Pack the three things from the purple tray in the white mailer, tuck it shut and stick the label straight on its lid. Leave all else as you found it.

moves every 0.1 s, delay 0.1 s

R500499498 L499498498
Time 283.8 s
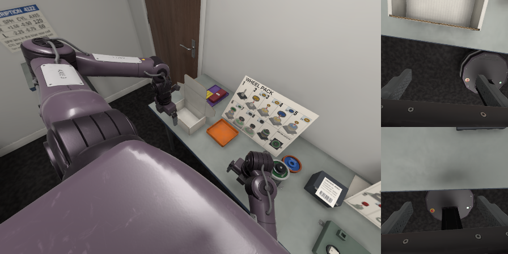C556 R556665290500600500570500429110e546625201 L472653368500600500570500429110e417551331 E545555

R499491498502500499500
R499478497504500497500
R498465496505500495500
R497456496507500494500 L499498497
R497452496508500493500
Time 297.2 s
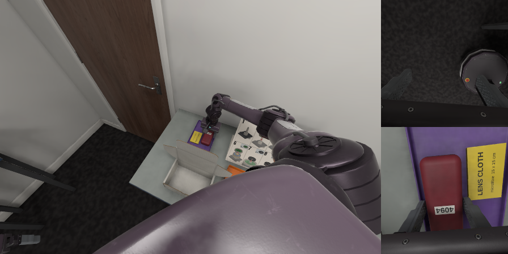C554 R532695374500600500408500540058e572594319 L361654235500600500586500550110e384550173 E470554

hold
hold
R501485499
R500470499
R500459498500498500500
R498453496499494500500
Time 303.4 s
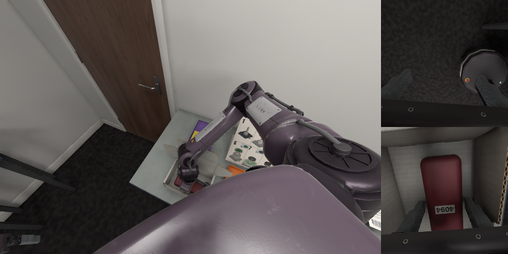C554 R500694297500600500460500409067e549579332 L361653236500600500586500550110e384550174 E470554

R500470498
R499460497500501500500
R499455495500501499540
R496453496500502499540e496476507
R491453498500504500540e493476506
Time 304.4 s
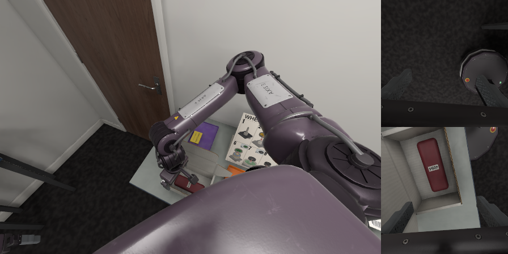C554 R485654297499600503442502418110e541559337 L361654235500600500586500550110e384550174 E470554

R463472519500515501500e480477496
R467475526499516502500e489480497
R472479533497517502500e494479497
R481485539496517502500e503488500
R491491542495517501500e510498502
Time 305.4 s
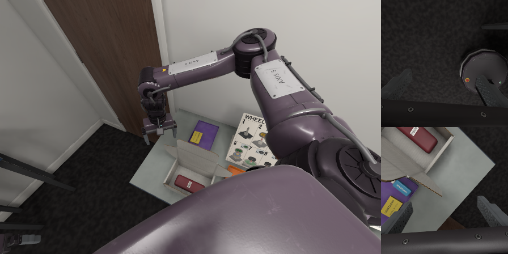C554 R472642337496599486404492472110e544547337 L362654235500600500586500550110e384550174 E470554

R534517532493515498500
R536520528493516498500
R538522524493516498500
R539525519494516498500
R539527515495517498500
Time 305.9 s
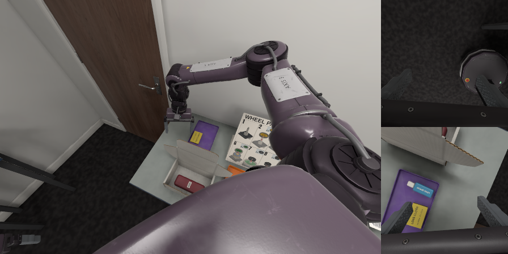C554 R492654352494596474400494503110e555554337 L362654235500600500586500550110e384550173 E470554

R537530511495517498500
R534533506495517498500
R529537500496517498500
R523540494497515499500
R514536491499511499500
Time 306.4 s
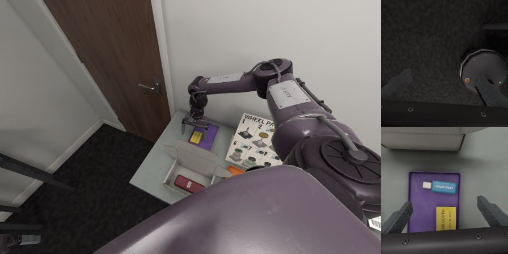C554 R508674354488594468406499534110e563565335 L361654235500600500586500550110e384550173 E470554

R505527492500507500500
R501514495500503500500
R501504497
hold
hold
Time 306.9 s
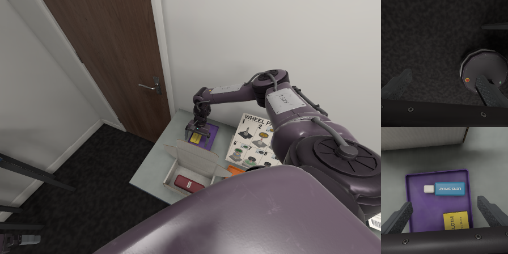C554 R509682352486594469408500540110e563570334 L361654235500600500586500550110e384550173 E470554

R500506494500502500500
R498514488500504500500
R497517485500504500500
R498517486500504500500
R499515489500503501500
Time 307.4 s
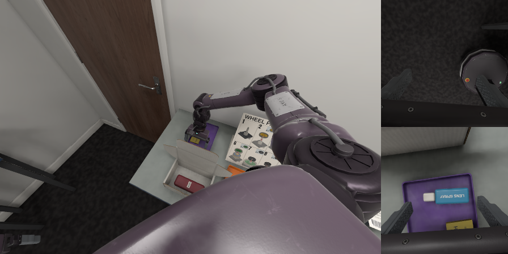C554 R508689347485594469411501546110e563574332 L361654235500600500586500550110e384550174 E470554

R499512493
R499511496
R500510497
R503506497
R505501497
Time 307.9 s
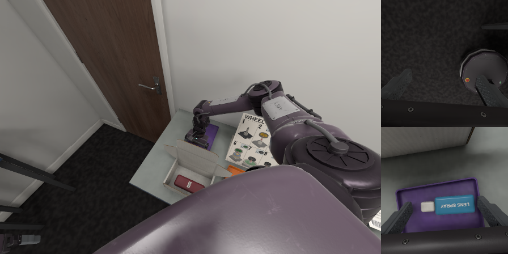C554 R507694345484594469411500547110e562577332 L361654235500600500586500550110e384550174 E470554

R506499497
R506499497
R505502499
R503505501
R502506502
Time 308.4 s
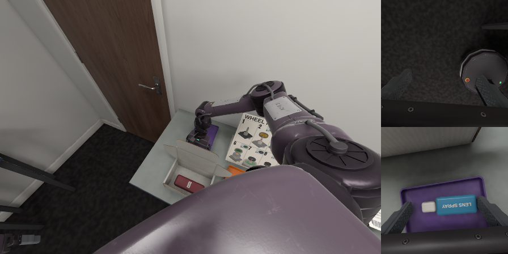C554 R509696344484594469411500546110e563578331 L361654235500600500586500550110e384550174 E470554

R502505502
hold
hold
R501500499501500500476
hold
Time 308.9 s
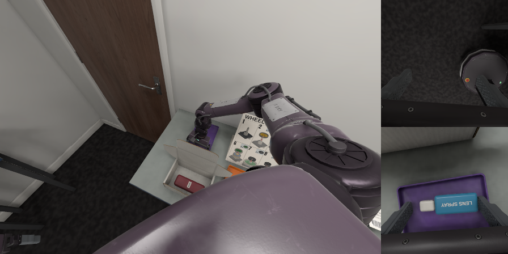C554 R510697345484594470411500546110e563579331 L361654235500600500586500550110e384550174 E470554

R501499500500500500500
R501499500
hold
hold
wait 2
R501486499
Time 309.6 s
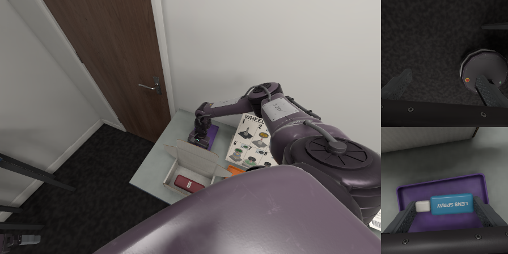C554 R510697345484594470411500546094e563579331 L361654235500600500586500550110e384550174 E470554

R501473500500501500500
R497470503499504500500e509483503
R492474504498508501500e504488503
R483478508497513502500
R475481512497516502500
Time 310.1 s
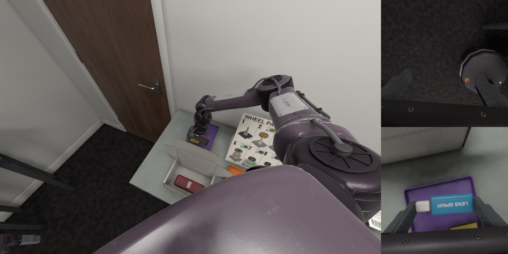C554 R507686346482594470415500552094e567572332 L361654235500600500586500550110e384550174 E470554

R469482512497517502500
R466481513497517503500
R465481512498517504500
R464481510498518503500
R464481509498518503500
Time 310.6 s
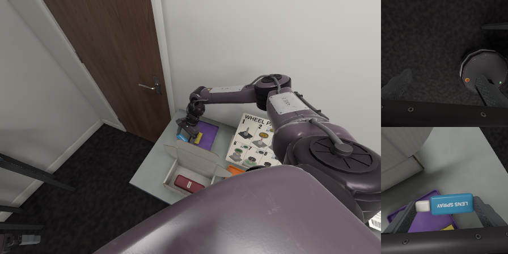C554 R488674353466591474438500579094e564573333 L361654235500600500586500550110e384550173 E470554

R463481508499518504500
R463481506499518504500
R464481503499518503500
R464482501500518503500
R465483499500518504500e491502501
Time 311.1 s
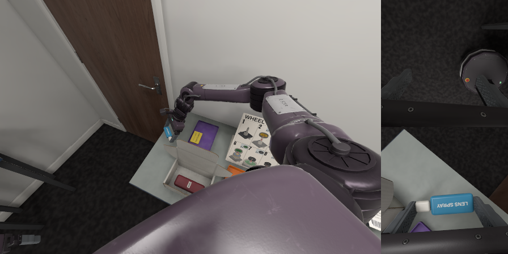C554 R469665357455588484466500594094e561575333 L361654235500600500586500550110e384550174 E470554

R467483496500518504500
R469484493501517504500
R471486489501517504500
R474487488501518504500
R478488485501518504500
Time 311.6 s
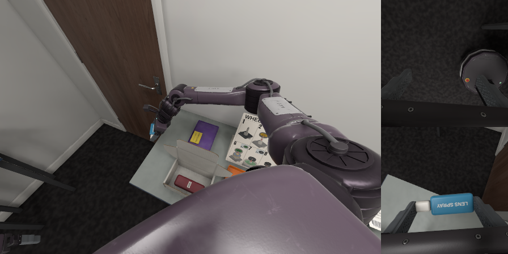C554 R449656354446584504503498600094e557578332 L361654235500600500586500550110e384550173 E470554

R481489482501518504500
R485492480500518504500
R489494478500517504500
R495496476501517504500
R500497475500518503500e494510495
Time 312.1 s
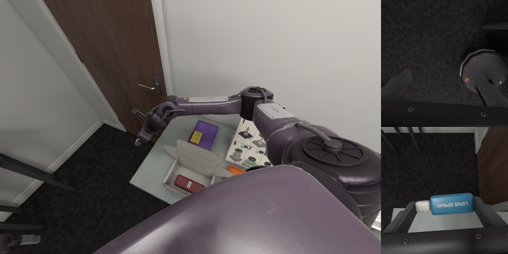C554 R440652345445580522534498594094e555583330 L362654235500600500586500550110e384550174 E470554

R504498473499518503500e494511495
R508500473499517503500e496514493
R513503473499518503500e499516491
R517504474498518503500e501516489
R521506475497518502500e502518487
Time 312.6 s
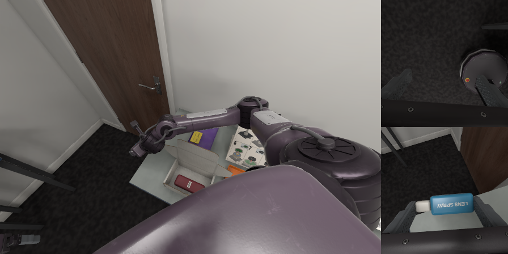C554 R444652329451578540567503574094e555592325 L362654236500600500586500550110e384550174 E470554

R524507476497517501500
R526508477496517501500
R528508479496518501500
R531509481496518500500
R532509482495517500500
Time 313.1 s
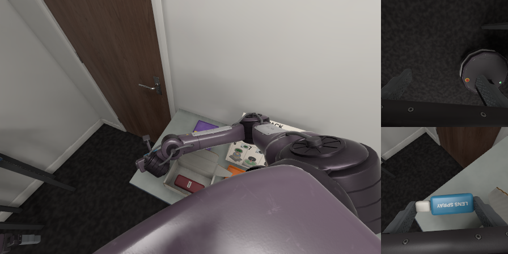C554 R456656318463580548586509550094e559601318 L362654236500600500586500550110e384550174 E470554

R533510484495517499500
R534510486495517499500
R534510488494517499500
R534511489494518498500
R535511490494517497500
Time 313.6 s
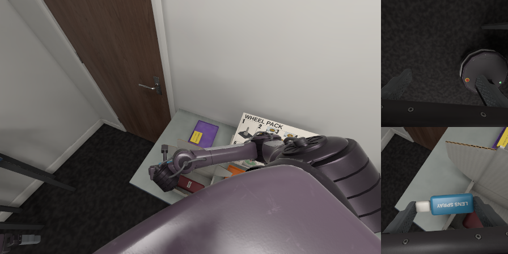C554 R475662309483586548598511515094e571612301 L362654236500600500586500550110e384550174 E470554

R535510491494517498500e518510470
R534510493494517498500e517508470
R534510495494517497500
R533510497494517497500
R532510499494516497500
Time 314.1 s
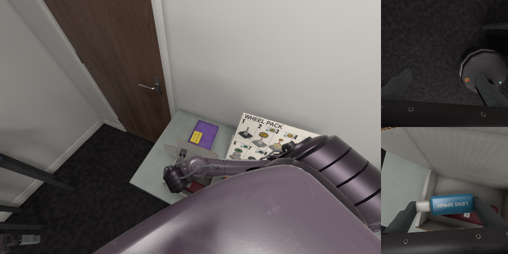C554 R492667306500591541599507484094e580615288 L361654236500600500586500550110e384550174 E470554

R528510502495515497500
R522509503496514497500
R513505502498509498500
R505502501
hold
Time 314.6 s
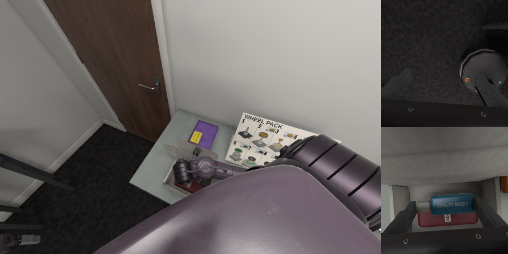C554 R504672306514594531591499459094e584616275 L361654236500600500586500550110e384550174 E470554

R501499500
R501501500
R503511503500500501500
R503522507
R503531507
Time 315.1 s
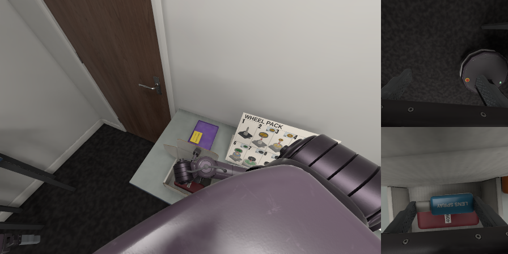C554 R505674307514594531591500459094e585615277 L361654236500600500586500550110e384550174 E470554

R503537505
R503536503
R503531502
R502522500500499501500
R501515499500499501511
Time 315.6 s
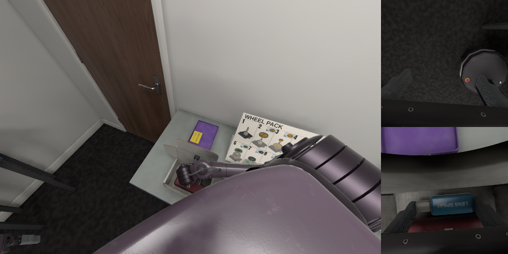C554 R505694310514594531591500459094e583613287 L361654236500600500586500550110e384550174 E470554

R501507499
hold
hold
R501500500
hold
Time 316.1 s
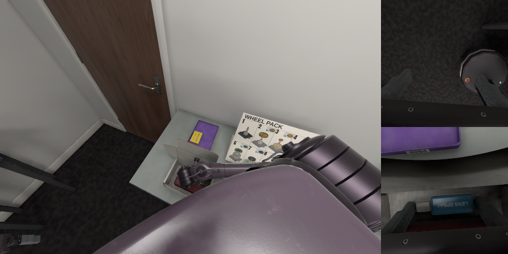C554 R505697310513594531591500460105e582613288 L361654236500600500586500550110e384550174 E470554

hold
hold
R501484498
R500468497
R500459496
R499454496
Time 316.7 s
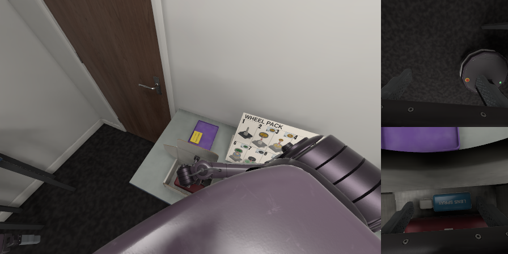C554 R505688309513594531592501460105e585614283 L361654235500600500586500550110e384550174 E470554

R497450497501499500500e498508474
R494449498502498500497
R488449500504496501500
R481450501505493502500
R475451503507492503500
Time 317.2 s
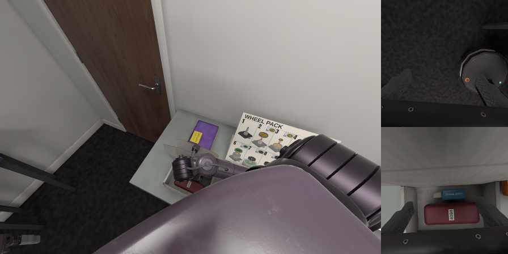C554 R501663308511593534593503463105e583617274 L361654236500600500586500550110e384550174 E470554

R471453505508491504500e474509510
R468456506509490505500e470509513
R465458508510489505500
R464459511510488504500
R463461515511488504500
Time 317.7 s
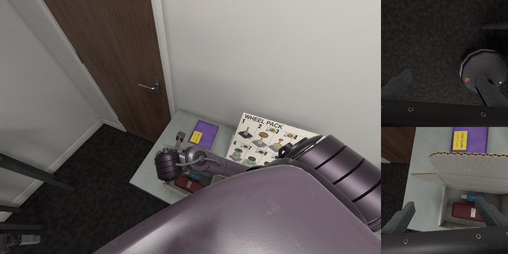C554 R482636312494586551598516485102e566621283 L361653236500600500586500550110e384550174 E470554

R464464519511487504500
R466466523511485504500
R470470528511485503500
R476476533511485502500
R484483539509484500500
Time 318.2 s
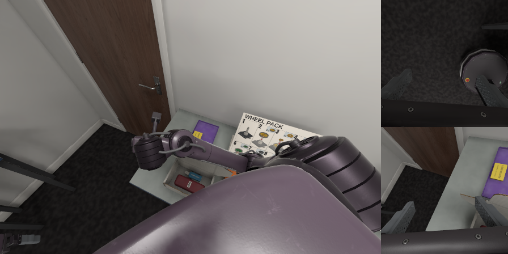C554 R463618325474573563597521515102e555618296 L362654236500600500586500550110e384550174 E470554

R492491544507483498500
R503501546505483496500
R513510546503484494500
R521518543501485493500e505505488
R527524538499486493500e501504490
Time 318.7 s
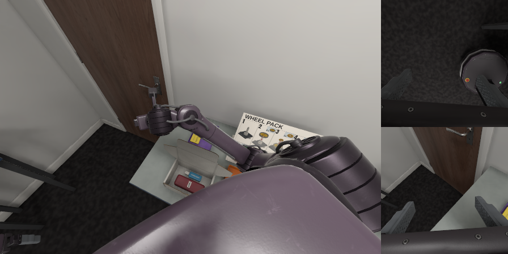C554 R462618349460570560588511546102e557619293 L362654236500600500586500550110e384550174 E470554

R531528533498487492500e500503494
R533531529497488492500e501500500
R535533525495489491500e506497507
R536534521495489491500e511493510
R537536517495489491500
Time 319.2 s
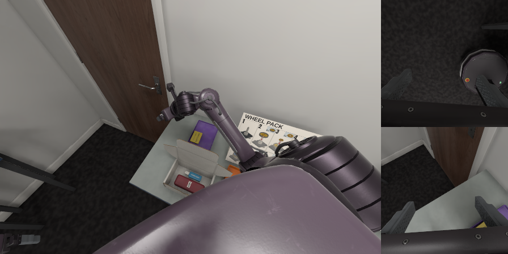C554 R479634366459579545575502566102e561618293 L361654236500600500586500550110e384550174 E470554

R537539514494489491500
R537539511494489491500
R537540508494489491500
R536541504493489491500
R535542500493489491500
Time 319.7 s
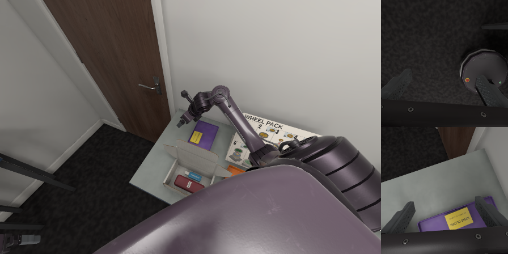C554 R499657372466590527559498581102e569614298 L361654235500600500586500550110e384550174 E470554

R534543497494488491500
R532543494494487491500
R525536493495489493500
R517527493497491495500
R509515495499494497500
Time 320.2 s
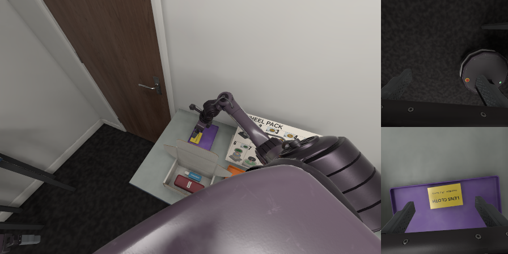C554 R514679370476597510540501592102e573611301 L361654235500600500586500550110e384550174 E470554

hold
hold
hold
R498511501500501500500
R495523502
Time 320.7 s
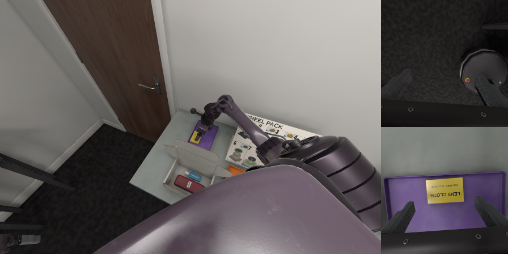C554 R515683370477597508537500593102e572611301 L361654235500600500586500550110e384550174 E470554

R494527502
R495525502501501500500
R496522502
R497517501
R499509500
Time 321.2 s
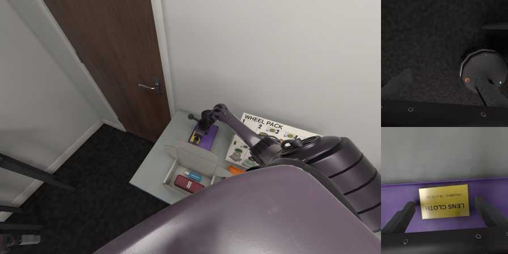C554 R512696371478597509538500593102e569612302 L361654235500600500586500550110e384550174 E470554

hold
hold
R501499499500500500475
hold
hold
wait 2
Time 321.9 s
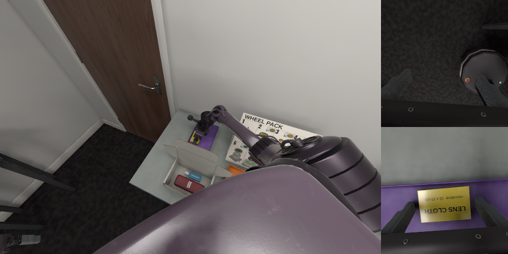C554 R511697371478597509538500593088e567612302 L361654235500600500586500550110e384550174 E470554

hold
hold
hold
R501486500
R501472500
R499461500501502500500
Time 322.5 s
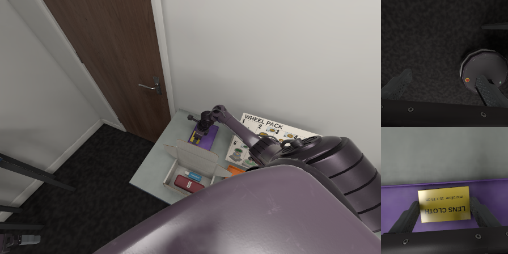C554 R511695371478597509538500593083e568612302 L361654235500600500586500550110e384550174 E470554

R495456499502505501500
R489453500503507502500e496503497
R482452500505509503500
R476453499507511504500
R474455498508511504500
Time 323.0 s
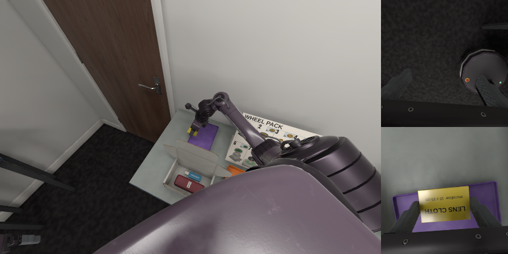C554 R505668372476595519549495587083e568613299 L361654235500600500586500550110e384550174 E470554

R472456496507511505500
R471457494507511506500
R470459491508511507500
R469461488508511508500
R468462485506511509500
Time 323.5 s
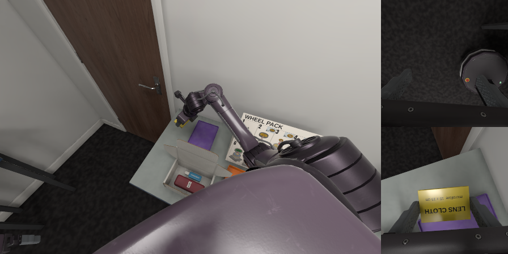C554 R489645368472588539568489573083e560617297 L361654235500600500586500550110e384550174 E470554

R467464482506511510500e469510484
R468467477505512510500e472513476
R470471471503512510500e486509480
R473476466501512511500e501503492
R477483461500513511500e509500501
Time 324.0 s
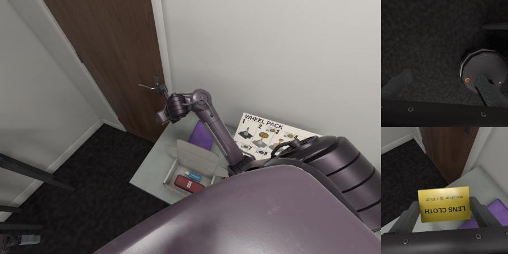C554 R472628358468579552582496557083e549622288 L361654235500600500586500550110e384550174 E470554

R484493457497514510500e509500500
R490502454494514509500
R497511453492514507500
R504518453491514505500
R512524456490514503500
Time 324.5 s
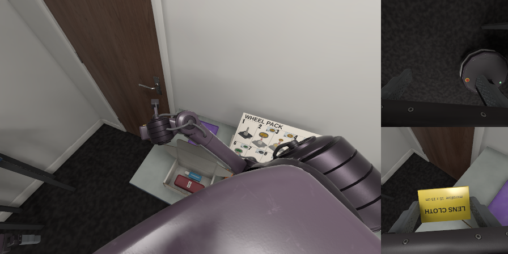C554 R464628332470578554594516529083e556622285 L362654236500600500586500550110e384550174 E470554

R518528459489514501500
R522531462488514499500e513504478
R525533464488514498500e514503478
R527535467489514497500e517500481
R529536470490514496500e519498483
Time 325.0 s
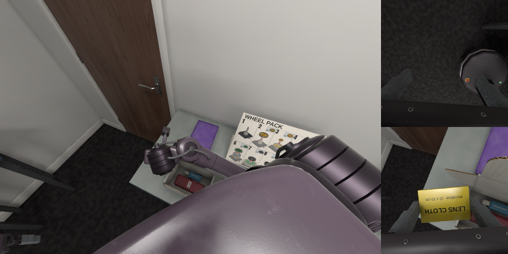C554 R474644310484589543598519498083e565623275 L362653236500600500587500550110e384550174 E470554

R531536473490514495500
R533536475490514495500
R534537478491514494500
R534536482492513494500
R528530489493512495500
